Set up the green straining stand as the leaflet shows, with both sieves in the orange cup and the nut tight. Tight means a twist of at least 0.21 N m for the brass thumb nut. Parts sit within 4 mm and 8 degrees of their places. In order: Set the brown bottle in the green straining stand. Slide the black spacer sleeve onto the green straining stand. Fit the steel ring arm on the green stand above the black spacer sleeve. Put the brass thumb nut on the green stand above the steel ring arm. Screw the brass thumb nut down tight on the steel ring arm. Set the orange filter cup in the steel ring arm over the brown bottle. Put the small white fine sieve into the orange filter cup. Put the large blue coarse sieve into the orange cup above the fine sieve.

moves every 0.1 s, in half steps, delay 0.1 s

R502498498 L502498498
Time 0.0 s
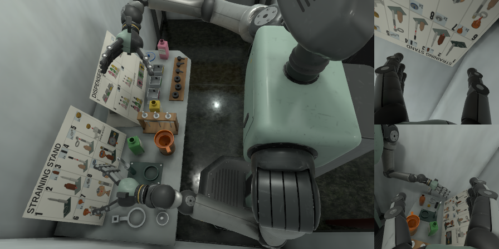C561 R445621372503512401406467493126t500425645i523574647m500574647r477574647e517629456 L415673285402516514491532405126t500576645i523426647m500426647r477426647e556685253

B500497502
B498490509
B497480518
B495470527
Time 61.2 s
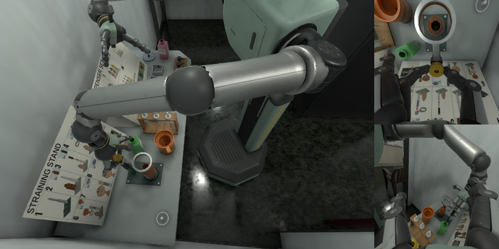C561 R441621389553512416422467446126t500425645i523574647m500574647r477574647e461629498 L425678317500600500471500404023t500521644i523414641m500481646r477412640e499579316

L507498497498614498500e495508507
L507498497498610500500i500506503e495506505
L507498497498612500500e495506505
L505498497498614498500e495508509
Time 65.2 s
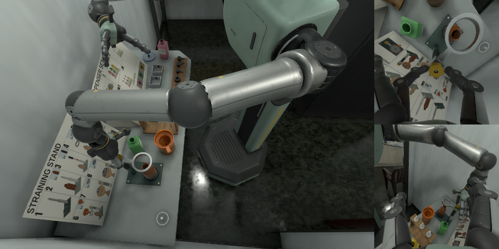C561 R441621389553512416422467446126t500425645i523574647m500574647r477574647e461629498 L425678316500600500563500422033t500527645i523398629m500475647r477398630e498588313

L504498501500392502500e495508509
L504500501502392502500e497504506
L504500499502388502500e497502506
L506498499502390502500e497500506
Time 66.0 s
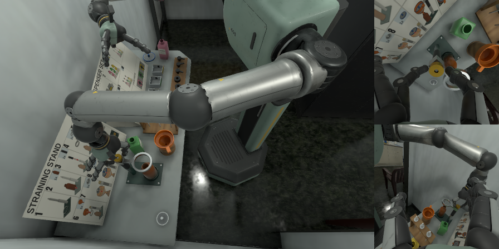C561 R441621389553512416422467446126t500425645i523574647m500574647r477574647e461629498 L425678316500600500576500565034t500527645i523398629m500475647r477398629e498589312

L506498499500498500500
hold
L504498501t500498500m500502500
L504500501500508500500t500495500m500505500
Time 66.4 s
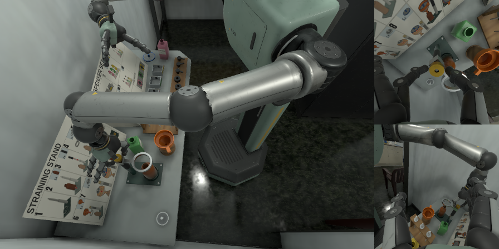C561 R441621389553512416422467446126t500425645i523574647m500574647r477574647e461629498 L425678316500600500574500567034t500527645i523398629m500475647r477398629e498590312

L504500501500518500500
L504498499500534500500t500495500m500505500e494492515
L504498499500552500500t500499500m500501500
L504498499500582500500t500492497i500502502m500513495r500502502
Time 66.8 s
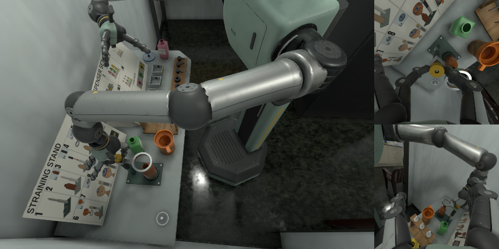C561 R441621389553512416422467446126t500425645i523574647m500574647r477574647e461629498 L425678316500600500582500557027t500523645i523398629m500479647r477398629e498589313

L504498499498604498500t500484494i500505504m500524490r500505505
L504498499498614498500t500478491i500506505m500532484r500506505
L504496499500616500500i500506505r500506505e500472512
L504496499500618500500t500478491i500506505m500531485r500506505
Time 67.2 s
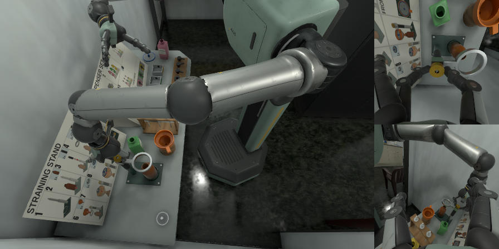C561 R441621389553512416422467446126t500425645i523574647m500574647r477574647e461629498 L424678316500600500597500477023t500522645i523402633m500481646r477402633e498585314

L504496499498616500500i500507505r500506505
L504496499498616498500i500507504r500507505e496494514
L505496497498614498500t500479491i500507504e494502511
L505496497498612498500i500507504m500530486e495506509
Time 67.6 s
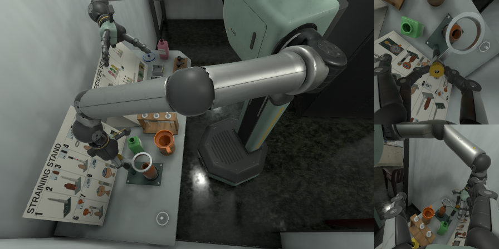C561 R441621389553512416422467446126t500425645i523574647m500574647r477574647e461629498 L425679317500600500544500410023t500521644i523410639m500481646r477409639e498579315

L505496497498610498500t500480492i500507504r500503502e495508509
L505496497498610498500i500507504r500504502e495508509
L505496497498614500500i500507503m500529486e495506505
L505496497498612500500e497504504
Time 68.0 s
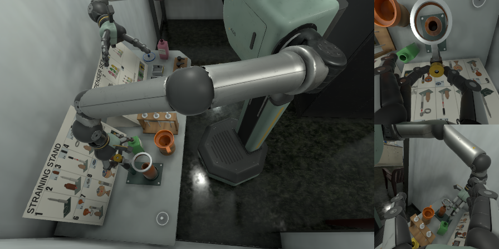C561 R441621389553512416422467446126t500425645i523574647m500574647r477574647e461629498 L425679317501600500461500408023t500521644i523418643m500481646r477414641e498579316

L505496497498610498500t500481492i500503502r500503502e497504508
L505496497498612498500m500529487r500504502e495506509
L505496497498612500500e495506505
L505496497498610500500e497506504
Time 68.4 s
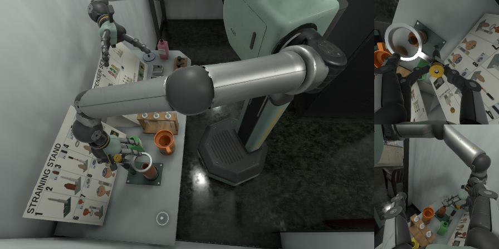C561 R441621389553512416422467446126t500425645i523574647m500574647r477574647e461629498 L425679317501600500409501458023t500521644i523421645m500481646r477417643e498579316

L503496496498612500500e497504506
L503496496500612500500r500502501e495504507
L503496496500612500500e495506505
L503496496498614500500t500482493m500528487e495508505
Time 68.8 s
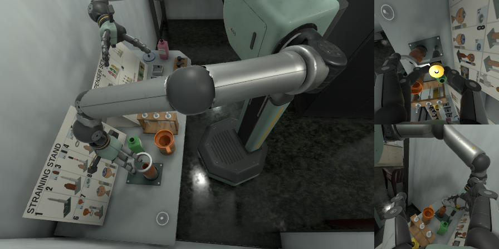C561 R441621389553512416422467446126t500425645i523574647m500574647r477574647e461629498 L425679317500600500413500549023t500521644i523422645m500481646r477420644e499579316

L503496496498614500500e495508505
L503496496498612500500e495506505
L503496496500612500500
L503496496500602500500
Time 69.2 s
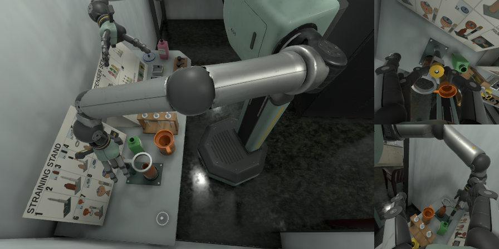C561 R441621389553512416422467446126t500425645i523574647m500574647r477574647e461629498 L425679316500600500479500598023t500521645i523422645m500481646r477421645e499579315

L503496496500560500500
L502496498500518500500
hold
hold
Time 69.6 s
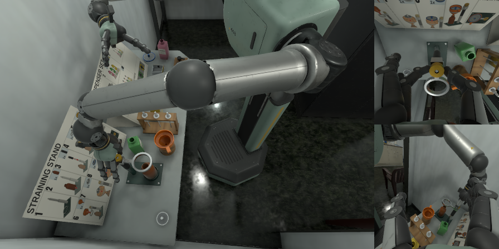C561 R441621389553512416422467446126t500425645i523574647m500574647r477574647e461629498 L425679316500600500517500599023t500522645i523422645m500481646r477421645e499576317

L502496498500494502500t500487495m500520492
L502496498500486502500t500496499m500506498e494520499
L502496498500470500500t500501500m500499500
L502498498500454500500e492536497
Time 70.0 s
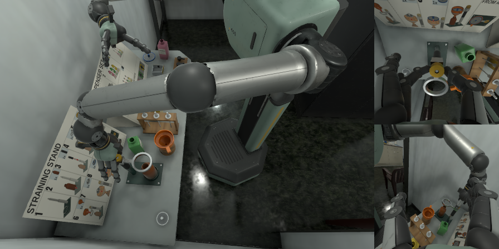C561 R441621389553512416422467446126t500425645i523574647m500574647r477574647e461629498 L425679316500600500510500599024t500523645i523422645m500480646r477421645e499577316

L502498498500426502500t500500499m500499500
L506500499502402502500t500501500
L506500499502392502500t500503500m500497500
L508500499502390500500t500503500
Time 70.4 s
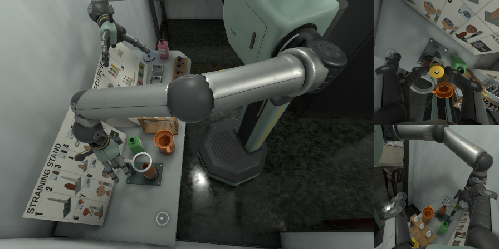C561 R441621389553512416422467446126t500425645i523574647m500574647r477574647e461629498 L424678316499600500452500588028t500524645i523422645m500478647r477421645e498583314

L506500501502392500500
L506500501500390500500t500501500i500497498r500497499e493520509
L506498501500390502500i500487493m500499500r500487493
L504498501500392502500i500486492r500486492e494504511
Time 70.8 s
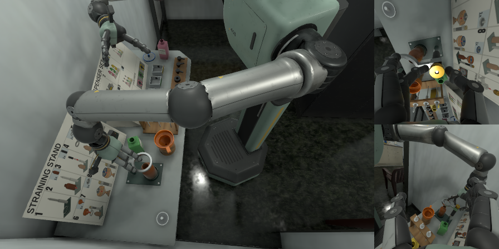C561 R441621389553512416422467446126t500425645i523574647m500574647r477574647e461629498 L425678316500600500403500524033t500527645i523421645m500476647r477419644e498587313

L506500499502392502500i500486492m500499500r500489493
L504496499502390502500i500488492r500489491e495506509
L506500499502390500500i500490492r500491493e494504511
L504498499500392502500r500493494e494500513
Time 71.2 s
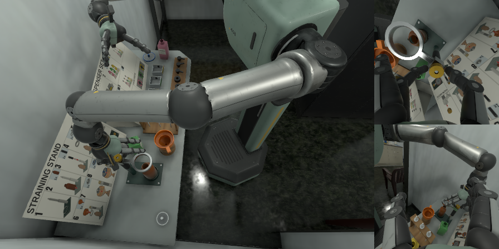C561 R441621389553512416422467446126t500425645i523574647m500574647r477574647e461629498 L425678316500600500416500446034t500527645i523403634m500475647r477405636e498588313

L506498501500390502500r500494495e494504511
L504498501502392502500i500496496e495506509
L506500499502390502500i500497498r500496496e495510507
L506500499502392502500e495506509
